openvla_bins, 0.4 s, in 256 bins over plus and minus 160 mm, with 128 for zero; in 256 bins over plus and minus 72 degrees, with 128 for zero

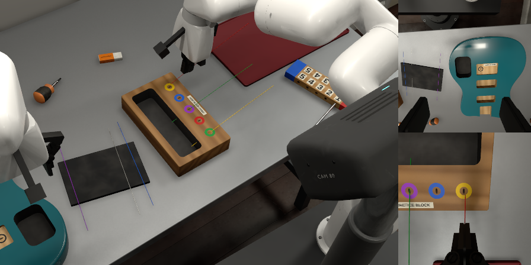R -27 -169 1457, -17 64 75, -59 -67 45, 0. L -304 78 1010, -7 60 80, -84 40 -37, 89. Camera 1164, 7 -60 -80

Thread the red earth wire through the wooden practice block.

125 134 132 127 127 127 0 128 128 128 128 128 128 255
